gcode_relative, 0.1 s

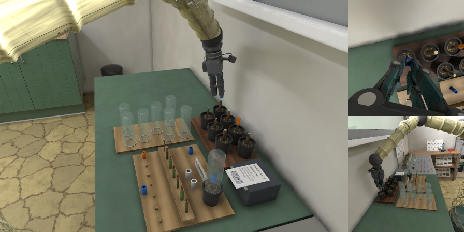R 976 -345 169, 9 -19 -98, -91 -41 -1, 15. Base. Camera 133 -760 644, 66 51 -55, 62 -79 1

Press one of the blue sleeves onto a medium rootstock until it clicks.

G91 G1 X0.1 Y-0.2 Z-2.5 A0.0 B0.0 C0.0 S0.0
